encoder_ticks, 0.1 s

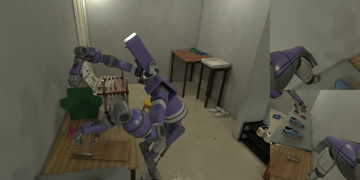R joints 137 11 -77 51 108 -80 -17, 592 37 497, 0 0 -100, 45 89 0, 71, tips 15 4 125, 21 89 125, 4 90 125, -12 90 121. L joints 68 62 16 84 63 -87 -13, 521 547 422, 34 0 -94, -94 0 -34, 30, tips 15 -24 124, 21 -69 125, 4 -70 125, -13 -70 121. Torso joints 430. Base. Camera 414 1157 955, -17 -89 -43, -98 19 -1
3612,2172,1167,2634,3281,1134,1857,71,15,4,125,21,89,125,4,90,125,-12,90,121,2823,2750,2231,3000,2765,1063,1899,30,15,-24,124,21,-69,125,4,-70,125,-13,-70,121,430,0,0,2048

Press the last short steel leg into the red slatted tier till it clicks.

3612,2176,1167,2640,3281,1136,1860,71,15,3,125,21,90,125,4,90,125,-12,90,121,2823,2750,2231,3003,2764,1061,1901,30,15,-24,124,21,-69,125,3,-70,125,-13,-70,121,430,22,24,2104
